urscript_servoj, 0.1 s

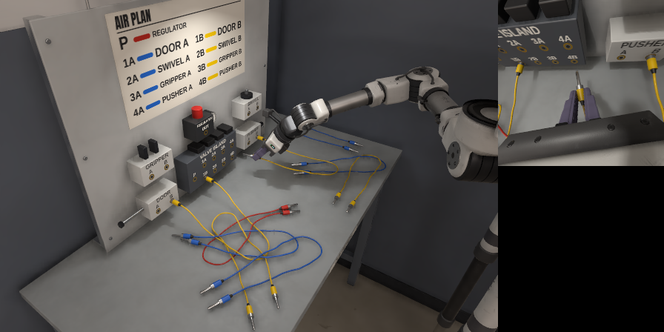R joints 63 94 -103 111 -121 46 50, 834 -33 922, 63 16 -76, 24 -97 -1, 13. Torso joints 677. Base. Camera 288 804 1576, 47 -67 -57, -82 -57 0
servoj([1.1008, 1.6425, -1.7931, 1.9449, -2.1110, 0.7948, 0.8651])
rq_move(226)
set_torso([0.677])
set_base([0.000, 0.000, 0.0000])

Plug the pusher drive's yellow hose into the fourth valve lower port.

servoj([0.9961, 1.5714, -1.7928, 1.9289, -2.3077, 0.9690, 1.1543])
rq_move(254)
set_torso([0.680])
set_base([0.000, 0.000, 0.0002])
